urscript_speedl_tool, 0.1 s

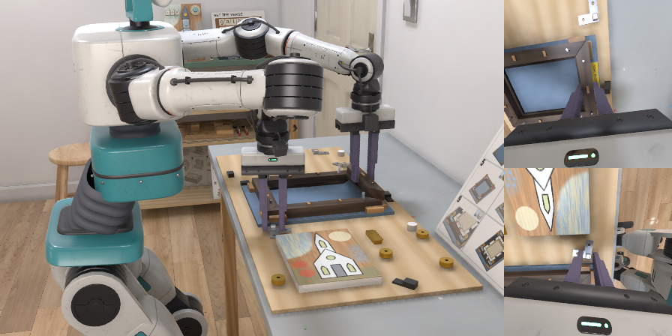R 32 543 1178, -1 100 0, -100 -1 1, 24. L 252 507 1358, 0 100 -1, 99 0 17, 27. Base. Camera 1350, -1 33 94, 100 3 0

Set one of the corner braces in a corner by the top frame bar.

speedl(in_tool([0.001, 0.003, 0.016, 0.00, 0.00, 0.00]), a=5) # right
rq_move(207) # right
speedl(in_tool([-0.002, -0.012, 0.017, 0.00, 0.00, 0.00]), a=5) # left
rq_move(254) # left
set_base([0.000, 0.000, 0.00])
